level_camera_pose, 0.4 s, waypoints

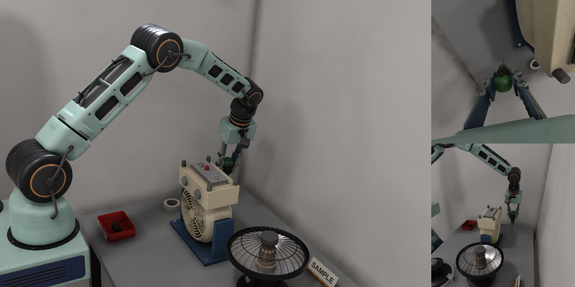R 78 672 1354, -14 96 25, -88 0 -48, 31. Base. Camera 841, 3 40 92, 100 -7 0
R519668589486596525412500452031 B500500500

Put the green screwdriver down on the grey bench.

R522671585486596524412499452030
